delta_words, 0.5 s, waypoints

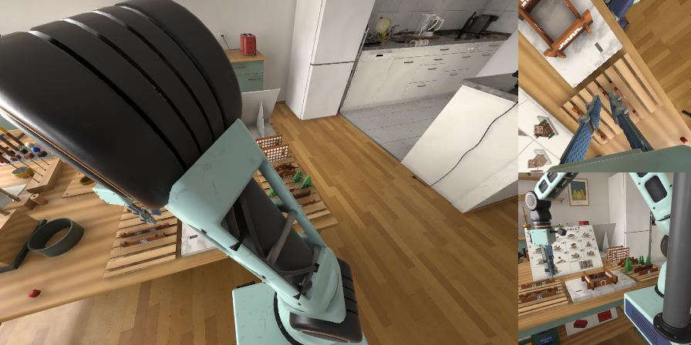R -332 478 279, 1 100 0, -14 0 -99, 20. Base. Camera 1387, 0 72 70, 100 0 0

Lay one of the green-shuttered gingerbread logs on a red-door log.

R left 55 down 32 near 8 ccw 22 tipleft 1 B500500500
